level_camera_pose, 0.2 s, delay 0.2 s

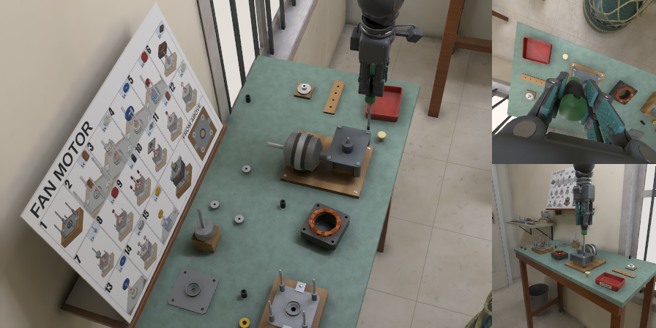R 169 1027 950, 0 100 1, -29 1 -96, 31. Camera 1278, -8 80 59, 100 9 0
R542757487500600501471501404031

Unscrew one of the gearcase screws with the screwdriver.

R542757487501600501411501455020
